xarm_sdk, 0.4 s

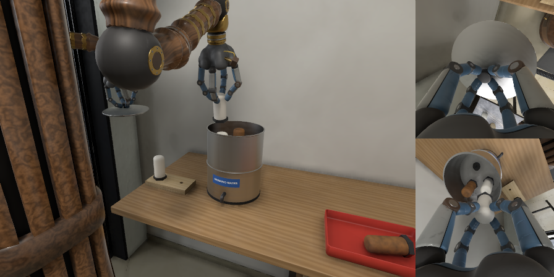R 491 -148 402, 26 6 -96, -16 99 2, 39, tips 0 -29 178, 28 0 178, 0 30 179, -31 0 179. L 552 407 321, 31 11 -95, -37 -90 -23, 27, tips 0 24 176, 23 0 176, 0 -23 176, -23 0 176. Camera -272 -526 518, 83 46 -31, 49 -87 0
right.set_servo_cartesian([491.0, -147.9, 402.2, 178.7, 15.4, -171.1])
right.set_gripper_position(171)
right.move_thumb(0.0, -28.9, 178.0)
right.move_index(28.5, -0.2, 177.7)
right.move_middle(0.2, 30.0, 178.7)
right.move_ring(-30.6, 0.1, 178.5)
left.set_servo_cartesian([551.9, 406.9, 320.5, -166.6, -13.7, -25.7])
left.set_gripper_position(117)
left.move_thumb(0.0, 23.7, 176.2)
left.move_index(22.9, -0.4, 176.1)
left.move_middle(-0.4, -22.9, 176.1)
left.move_ring(-23.5, -0.4, 176.3)

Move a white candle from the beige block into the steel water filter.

right.set_servo_cartesian([509.3, -229.1, 364.1, 182.9, 9.8, -160.7])
right.set_gripper_position(107)
right.move_thumb(0.0, 0.5, 160.5)
right.move_index(-11.4, -0.4, 150.6)
right.move_middle(-1.2, -12.8, 150.3)
right.move_ring(11.1, -0.9, 151.4)
left.set_servo_cartesian([551.7, 407.2, 321.0, -166.6, -13.7, -25.7])
left.set_gripper_position(54)
left.move_thumb(0.0, 1.6, 163.1)
left.move_index(-13.1, -4.5, 150.2)
left.move_middle(2.5, 12.1, 152.1)
left.move_ring(14.5, -2.3, 147.4)
